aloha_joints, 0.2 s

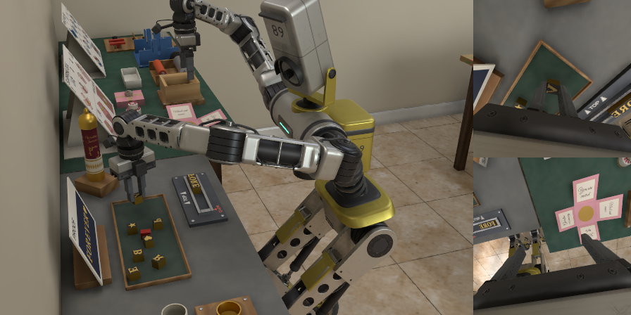R joints 166 60 -129 99 -52 115 -145, 319 -340 266, 0 0 -100, 0 -100 0, 110. L joints 108 4 -108 57 -66 86 -15, 537 19 55, 0 0 -100, -91 -43 0, 24. Torso joints 233. Base. Camera 590 1306 823, -22 -86 -46, -97 26 -2
[1.889, 0.076, -1.889, 1.003, -1.145, 1.505, -0.270, 0.22, 2.902, 1.048, -2.251, 1.723, -0.907, 2.012, -2.534, 1.00, 0.233, 0.000, 0.000, 0.000]

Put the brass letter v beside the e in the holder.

[2.004, 0.159, -1.873, 1.241, -1.091, 1.508, -0.243, 0.00, 2.902, 1.048, -2.251, 1.722, -0.907, 2.012, -2.534, 1.00, 0.233, 0.000, 0.000, 0.000]
